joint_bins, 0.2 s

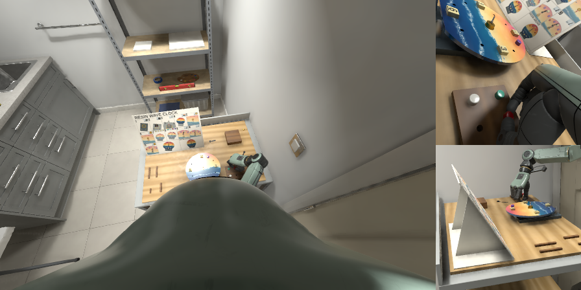R joints 34 8 77 37 -82 -89, 500 -134 20, 0 0 -100, 64 77 0, 2, tips 22 40 128, 24 69 130, 8 53 82, -13 49 74. Torso joints 822. Base. Camera 99 -3 968, 53 -2 -85, -4 -100 0

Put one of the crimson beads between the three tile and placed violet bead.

128 128 128 128 128 128 0 128 128 128 128 128 128 128 128 126 128 128 127 128 128 128 128
